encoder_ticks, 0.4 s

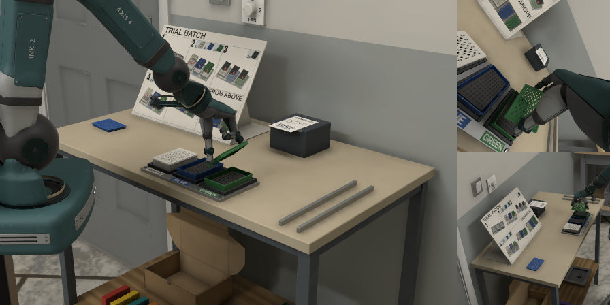R joints -31 2 139 -4 -19, 435 225 87, 22 -10 -97, 69 71 9, 65, tips 15 -7 125, 15 102 125, 6 44 70. Torso joints 529. Base. Camera 405 -1102 581, 3 94 -35, 100 -3 0
1701,2065,3624,2006,1829,65,15,-7,125,15,102,125,6,44,70,529,0,0,2048

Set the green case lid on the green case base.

1707,2065,3624,2007,1823,50,15,-3,125,15,99,126,6,44,70,529,0,0,2048
